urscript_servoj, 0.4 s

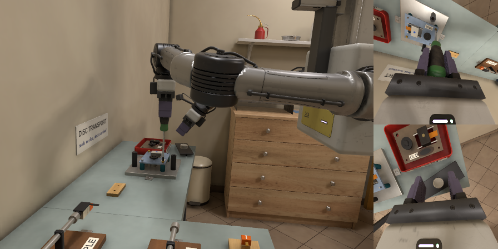R joints 76 65 -88 128 -135 79 81, 492 -309 93, 55 -13 -82, -23 -97 0, 50. L joints 92 9 -82 80 91 -99 79, 544 -35 207, -1 0 -100, -13 99 0, 29. Torso joints 253. Base. Camera 461 836 350, 1 -98 -20, -100 -3 5
servoj([1.3306, 1.1346, -1.5339, 2.2271, -2.3605, 1.3704, 1.4157]) # right
rq_move(118) # right
servoj([1.6089, 0.1510, -1.4262, 1.3969, 1.5889, -1.7261, 1.3795]) # left
rq_move(176) # left
set_torso([0.253])
set_base([0.000, 0.000, 0.0000])

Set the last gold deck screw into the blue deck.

servoj([1.3325, 1.1345, -1.5331, 2.2271, -2.3585, 1.3712, 1.4147]) # right
servoj([1.6091, 0.1478, -1.4297, 1.3934, 1.5826, -1.7281, 0.4686]) # left
rq_move(254) # left
set_torso([0.252])
set_base([0.000, 0.000, 0.0004])
